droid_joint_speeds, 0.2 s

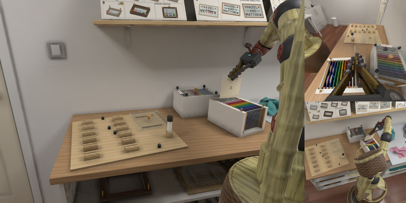R joints 48 33 15 64 36 107 42, 522 -316 259, 4 80 -60, 100 -4 1, 2. Torso joints 114. Base. Camera -204 584 487, 83 -46 -32, -48 -87 0

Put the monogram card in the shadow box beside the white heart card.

[0.00, 0.02, 0.02, 0.00, 0.00, -0.03, -0.02, 1.00, 0.000, 0.000, 0.000, 0.00]
